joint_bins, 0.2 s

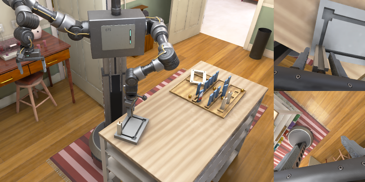R joints -2 127 3 123 -69 31 130, 344 -506 396, 0 0 -100, 0 -100 0, 110. L joints 87 0 -119 102 -62 -9 66, 412 33 63, 0 0 -100, 82 -57 0, 51. Torso joints 860. Base. Camera 1571 -209 1141, -77 18 -61, 21 98 3

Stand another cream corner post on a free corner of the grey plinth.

129 128 128 128 128 128 128 255 133 128 129 133 127 131 132 117 128 128 128 128
